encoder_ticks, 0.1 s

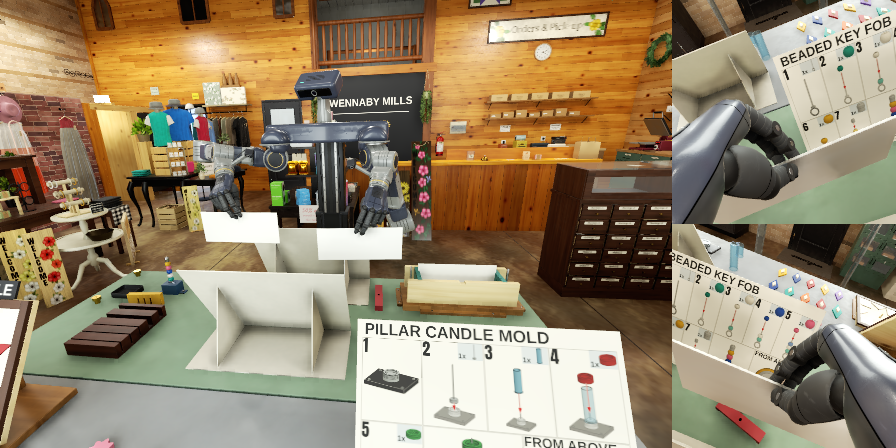R joints 76 98 -85 112 87 -48 48, 490 -218 1185, 6 37 -93, 100 0 6, 0, tips 14 42 124, 23 54 125, 6 53 125, -10 43 56, -22 42 51. L joints 31 42 -29 110 33 -101 30, 514 174 1143, 3 -34 -94, -100 -7 -1, 0, tips 15 -42 124, 24 -53 125, 6 -53 125, -10 -42 56, -22 -42 51. Torso joints 698. Base. Camera 1406 229 1446, -94 -13 -30, -13 99 -3
2910,3164,1086,3325,3039,1503,2597,0,14,42,124,23,54,125,6,53,125,-10,43,56,-22,42,51,2397,2523,1720,3294,2427,896,2386,0,15,-42,124,24,-53,125,6,-53,125,-10,-42,56,-22,-42,51,698,0,0,2048

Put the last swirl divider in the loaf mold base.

2911,3164,1087,3326,3040,1503,2597,0,18,77,104,19,35,116,4,34,113,-10,43,56,-22,42,51,2397,2523,1720,3296,2428,895,2386,0,20,-79,102,19,-36,116,4,-35,114,-11,-42,57,-22,-42,51,698,-5,63,2048
